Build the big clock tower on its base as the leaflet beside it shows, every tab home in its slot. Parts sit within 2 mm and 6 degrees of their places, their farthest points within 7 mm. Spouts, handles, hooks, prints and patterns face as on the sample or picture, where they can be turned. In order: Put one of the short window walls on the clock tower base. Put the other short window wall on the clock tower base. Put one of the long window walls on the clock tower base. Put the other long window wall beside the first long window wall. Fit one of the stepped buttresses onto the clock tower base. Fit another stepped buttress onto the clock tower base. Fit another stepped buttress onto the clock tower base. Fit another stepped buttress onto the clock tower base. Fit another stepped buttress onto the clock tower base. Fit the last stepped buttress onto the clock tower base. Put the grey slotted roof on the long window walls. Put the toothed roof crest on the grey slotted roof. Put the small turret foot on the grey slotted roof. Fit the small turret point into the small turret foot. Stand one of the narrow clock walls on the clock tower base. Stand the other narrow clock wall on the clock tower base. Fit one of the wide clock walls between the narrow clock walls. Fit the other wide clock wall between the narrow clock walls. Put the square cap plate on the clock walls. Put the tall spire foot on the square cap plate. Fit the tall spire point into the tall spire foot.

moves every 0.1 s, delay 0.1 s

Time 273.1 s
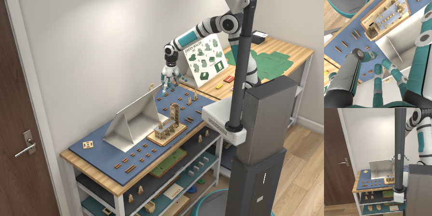C536 R505796712497600499422499563020t500482646i612464629m510514647r489514646l392465633e580678668

R476495546499500501500
R476505547498501502500
R476510546
R477514545499500502500
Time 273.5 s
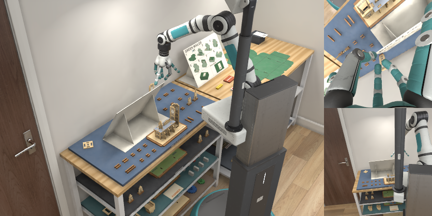C536 R494792731496600495423500564020t500482646i613464629m510514647r489514646l392465634e570685679

R477517544499500502500
R478521543499501502500
R479526540499500502500
R483534534499500502500
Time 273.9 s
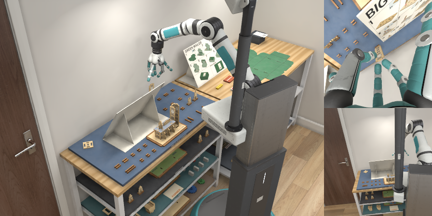C536 R483800751494600492423500564020t500482646i613464629m510514647r489514646l392465634e558700694

R487538526499501502500
R493534515499501502500
R497527506
R500514501
